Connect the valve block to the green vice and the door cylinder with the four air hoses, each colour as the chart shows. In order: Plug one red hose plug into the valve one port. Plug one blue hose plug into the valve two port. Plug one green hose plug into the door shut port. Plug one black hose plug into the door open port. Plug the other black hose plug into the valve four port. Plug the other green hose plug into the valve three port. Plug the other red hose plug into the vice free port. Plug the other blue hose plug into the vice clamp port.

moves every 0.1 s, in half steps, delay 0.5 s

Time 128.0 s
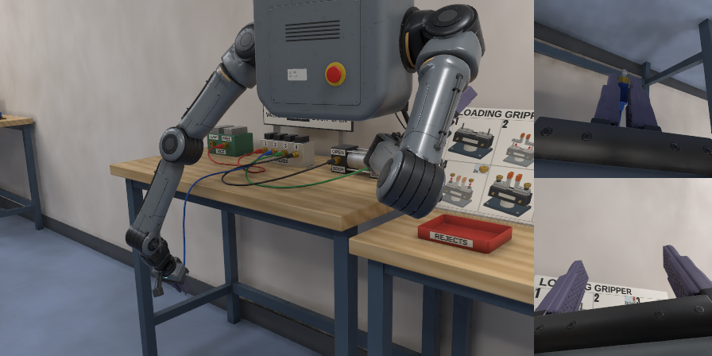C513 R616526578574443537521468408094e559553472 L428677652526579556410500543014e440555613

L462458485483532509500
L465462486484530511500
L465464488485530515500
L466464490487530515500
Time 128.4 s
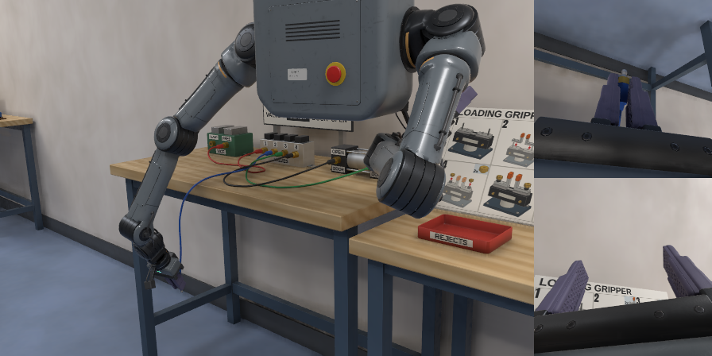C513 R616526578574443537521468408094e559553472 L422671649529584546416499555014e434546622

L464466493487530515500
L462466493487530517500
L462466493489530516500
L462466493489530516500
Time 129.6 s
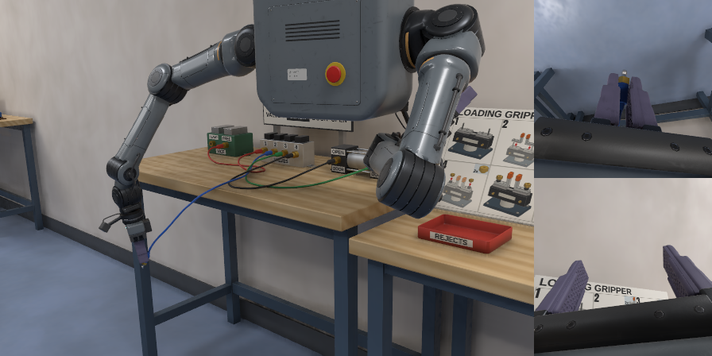C513 R616526578574443537521468408094e559553472 L397647643511599503473500596014e428512647

L473456517499532516500
L473454519499532516500
L474454521499532515500
L477452527501532514500
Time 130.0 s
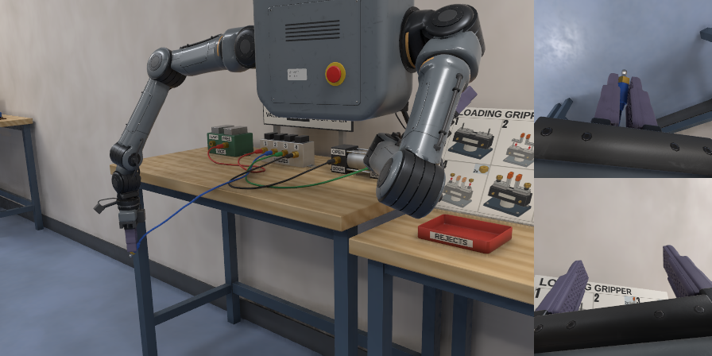C513 R616526578574443537521468408094e559553472 L391638644498600499494501600014e428503650

L477450529501532514500
L480450532501532514500
L482450536501532514500
L485448541502534512500e505454495
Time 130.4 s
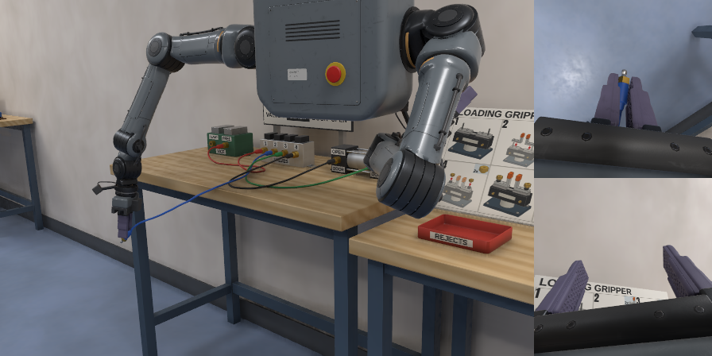C513 R616526578574443537521468408094e559553472 L384628648485599500519503598014e428493651

L487446541502534512500
L488446543502534512500
L488446545502534512500
L488446545504534511500
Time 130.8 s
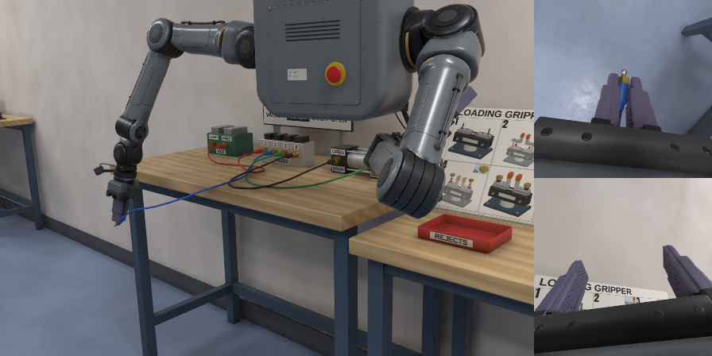C513 R616526578574443537521468408094e559553472 L379617655475597506542506590014e429483651

L488444545504534511500
L491446547504534511500
L492448546506534511500
L495450548506534509500
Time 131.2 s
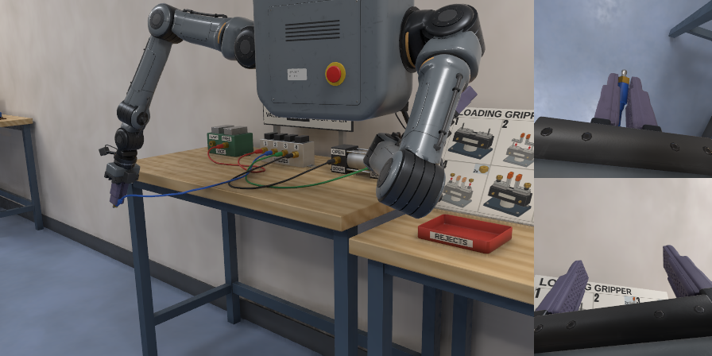C513 R616526578574443537521468408094e559553473 L376604666468593516566510574014e432470651

L497452549508534509500
L502454553508534509500
L506458554508534509500
L511460559510534508500
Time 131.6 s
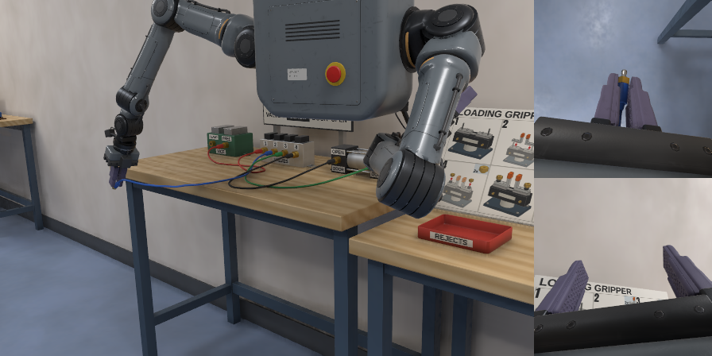C513 R616526578574443537521468408094e559553473 L374591676465589528583515555014e435463651

L515466560510534508500
L520470563509534506500
L527472566509534506500
L531476567511534506500
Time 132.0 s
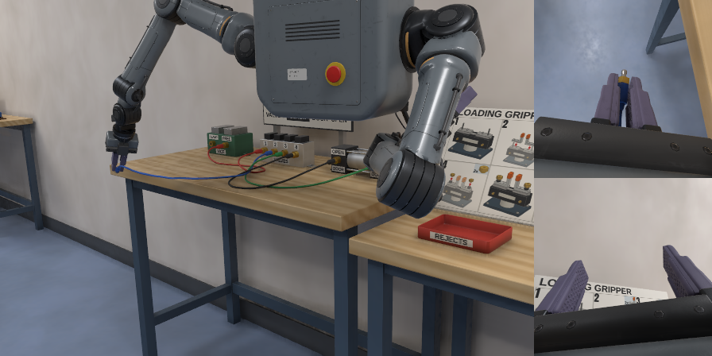C513 R616526578574443537521468408094e559553473 L374582686468586540592518535014e437459651

L536480571511534506500
L544486573511534504500
L549492576511534504500
L554496579513534504500
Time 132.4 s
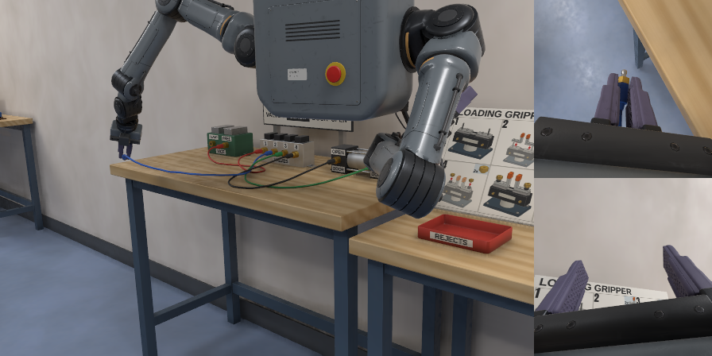C513 R616526578574443537521468408094e559553473 L378575700476581554597522511014e438458651

L556496581513534502500
L558496581511534502500
L558496581513534502500
L560496580512534500500
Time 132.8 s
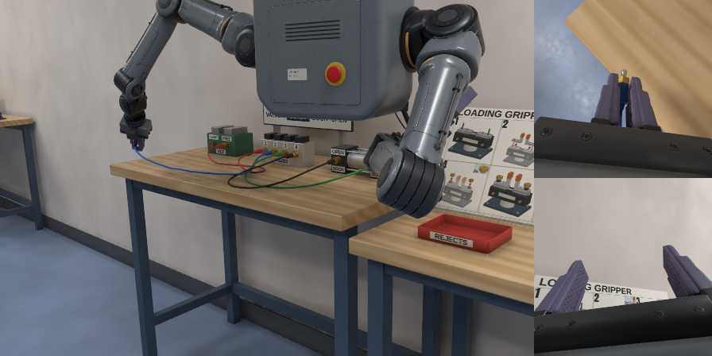C513 R616526578574443537521468408094e559553473 L389571718490574566595527485014e437460652

L560496578512534500500
L560498578512534500500
L560500578512534500500
L559504574510530500500
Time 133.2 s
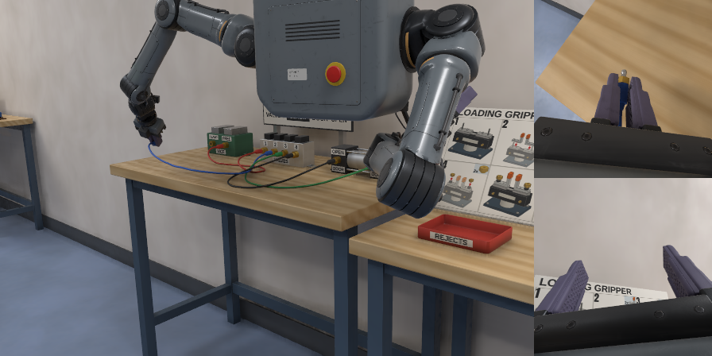C513 R616526578574443537521468408094e559553473 L400570734505569572589530465014e436465653

L555512567508524499500
L550518558506516499500
L544522551504510499500
L539524545504506499500
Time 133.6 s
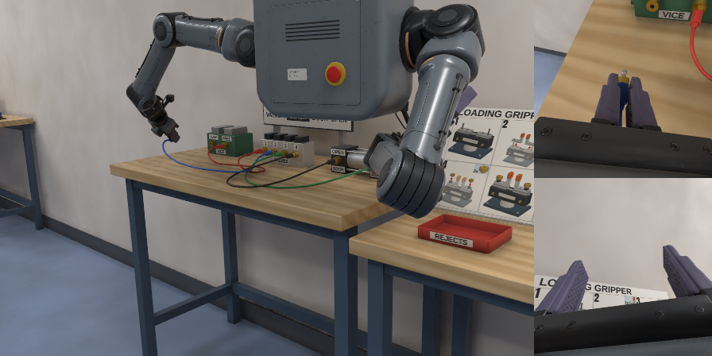C513 R616526578574443537521468408094e559553472 L415570754527561574575535444014e433481655

L536526540502504500500
L533526534
L530524529
L522518520
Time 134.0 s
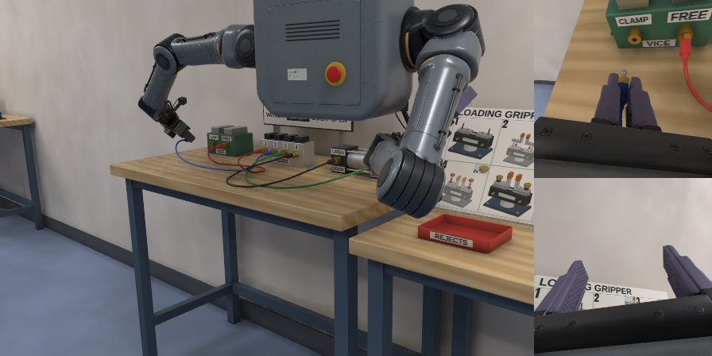C513 R616526578574443537521468408094e559553473 L425573767538558573567537436014e432494656

L510508510
hold
hold
hold
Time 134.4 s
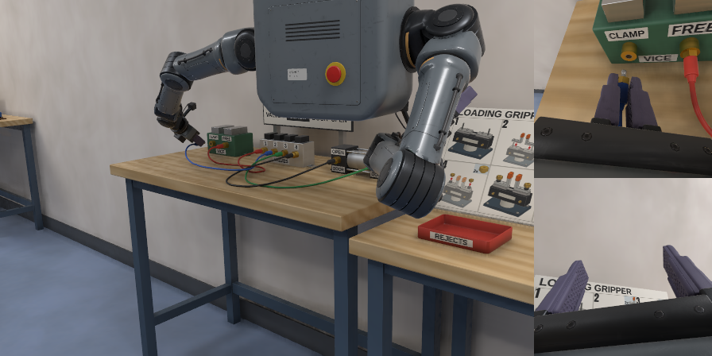C513 R616526578574443537521468408094e559553473 L433579775540556572566537434014e435507657

hold
hold
hold
L505496505502502500500
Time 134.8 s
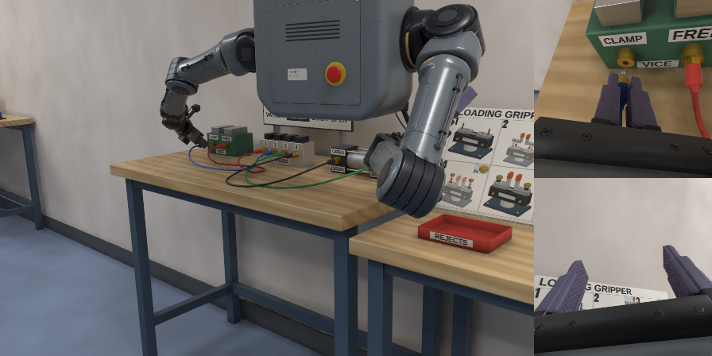C513 R616526578574443537521468408094e559553473 L436580777540557572566537435014e438510659

L512494510504502497500
L517498513502502498500
L517500515
L522498518
L526496521
L531494525
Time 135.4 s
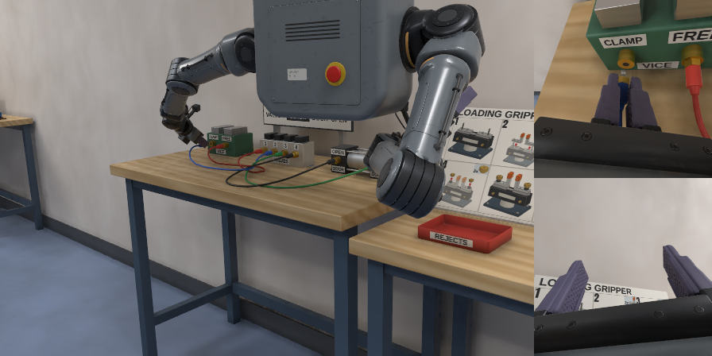C513 R616526578574443537521468408094e559553473 L436580778541556572565538434014e438510659

L533494526
L522496518
L507496505
L500496500
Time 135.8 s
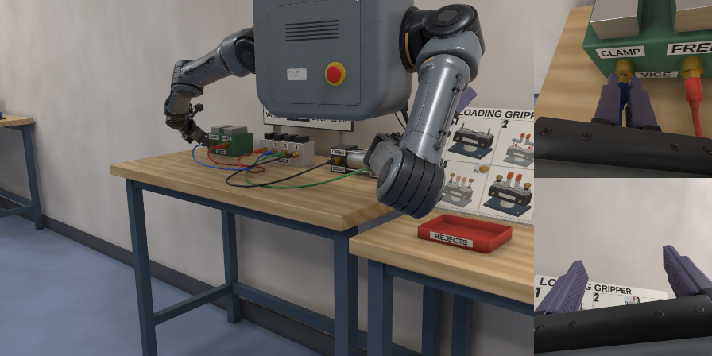C513 R616526578574443537521468408094e559553473 L439580780540557572565537434014e442512662

L495496497
L497496496
hold
hold
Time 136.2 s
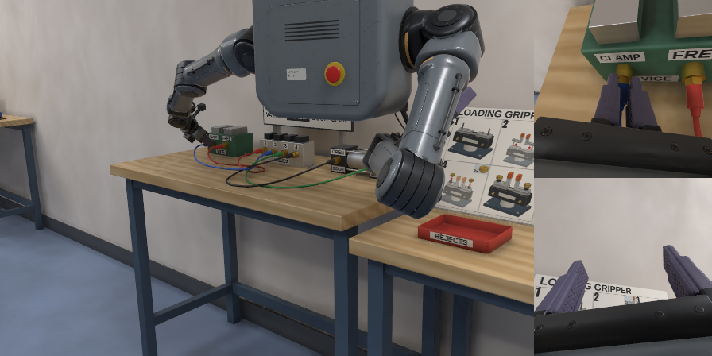C513 R616526578574443537521468408094e559553472 L440580781540557572565537434014e444512663

L497496496502502500540
L497496496502502500540
L495498497500500500540
L495498497500500500540
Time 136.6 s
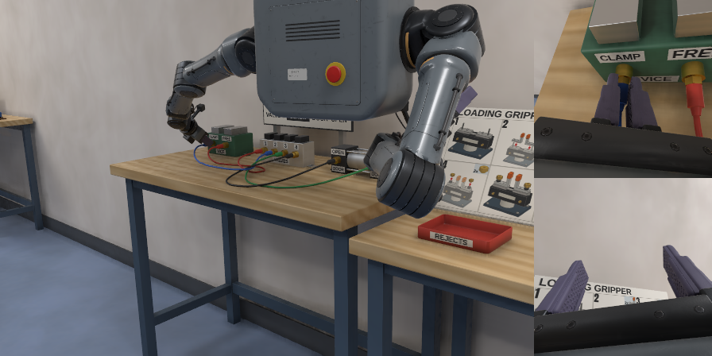C513 R617526578574443536521468408094e559553473 L440580781541556572565537434014e443513663

L495498497500500500540
L495498497500500500540
L495498497500502500540
L495498497500502500535
hold
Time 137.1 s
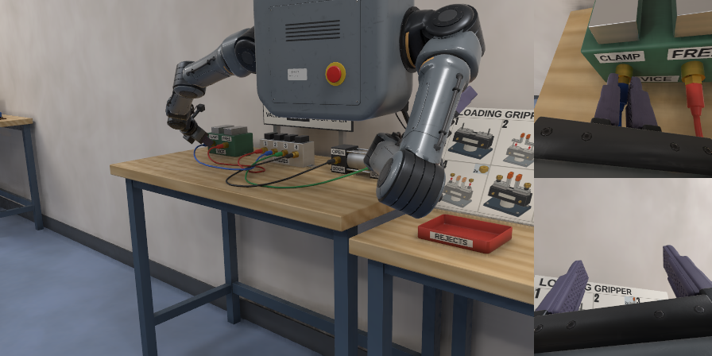C513 R617526578574443537521468408094e559553473 L440580781541555573565538434014e442513662

hold
L500498498
L493482493
L488462488
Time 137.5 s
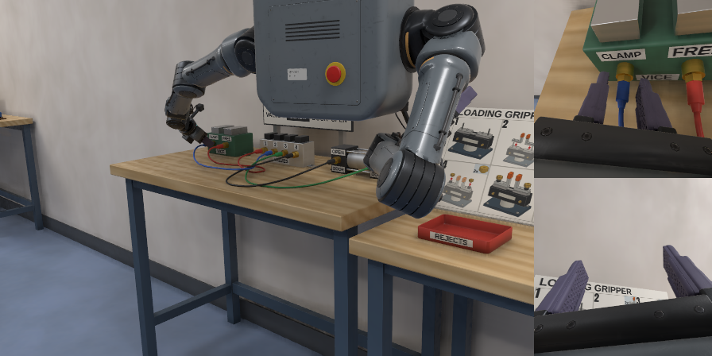C513 R616526578574443537521468408094e559553472 L439580781541555572565538434050e442513662

L489444476498502498500
L499436462495504495500
L516440444492510489500
L533446427487514486500e487400484
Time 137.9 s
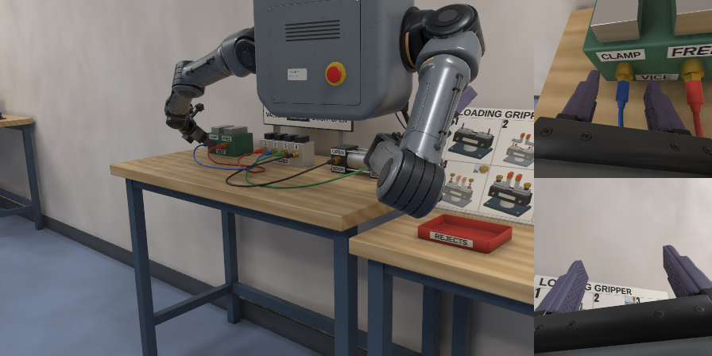C513 R616526578574443537521468408094e559553473 L439579780541555572565538434056e442513662

L537450418485516485500
L533450416484514483500
L533452414483516485500
L533450416483516485500
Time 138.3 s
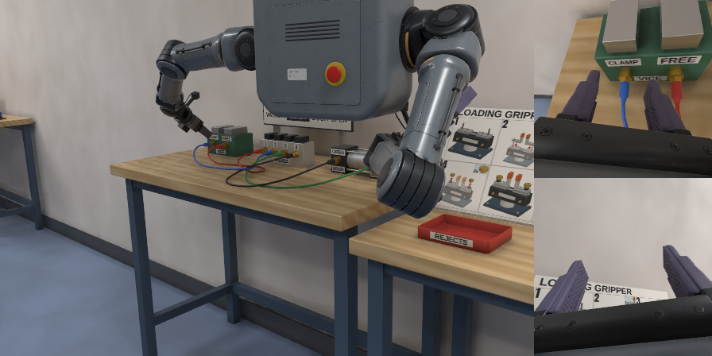C513 R616526578574443537521468408094e559553472 L438566774544556570565535432056e434498657

L533450418483516487500
L532454423485516487500
L525464438488512490500
L516474456491508494500
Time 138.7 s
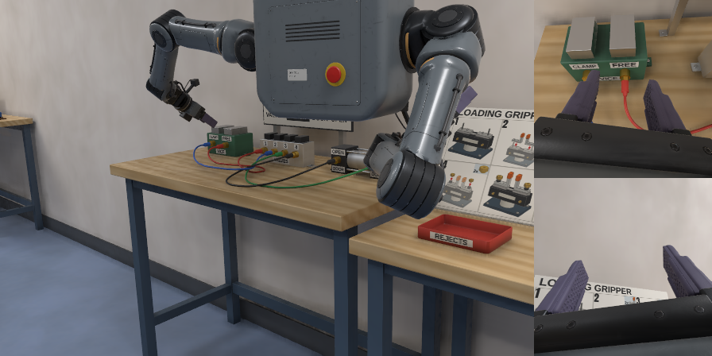C513 R616526578574443537521468408094e559553472 L446555756557558558560519422056e432477653

L508486478495506495500
hold
hold
hold
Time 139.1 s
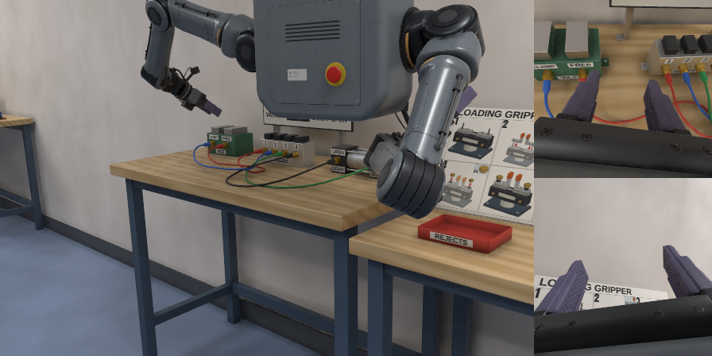C513 R616526578574443537521468408094e559553472 L453545738568558545552504415056e431463646

hold
hold
hold
hold
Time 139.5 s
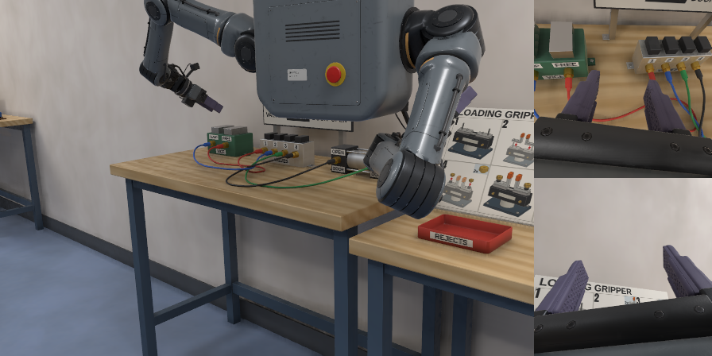C513 R616526578574443537521468408094e559553472 L454542734571557541550500413056e431460644

hold
hold
hold
hold
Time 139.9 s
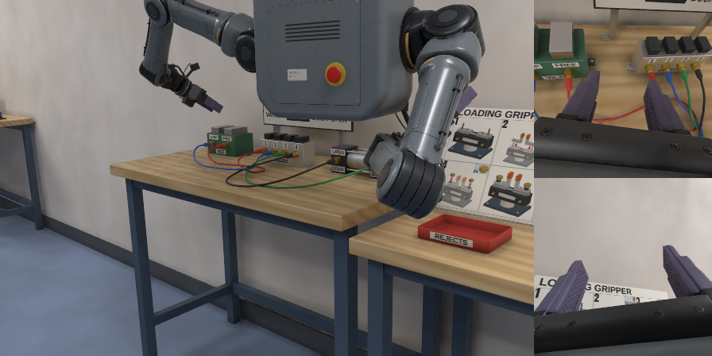C513 R616526578574443537521468408094e559553472 L454542734571557541550500413056e431460644

hold
hold
hold
hold
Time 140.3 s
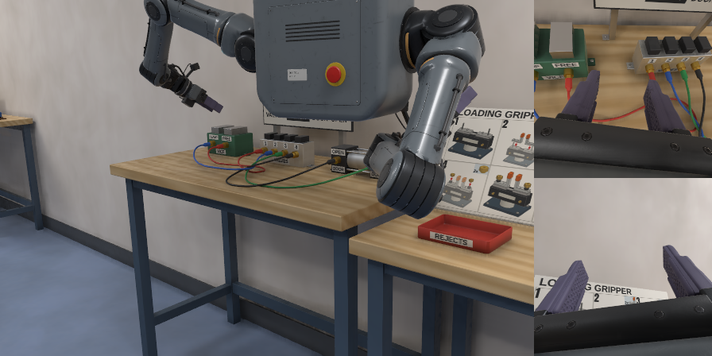C513 R616526578574443537521468408094e559553472 L454542734571557541550500413056e431460644

done
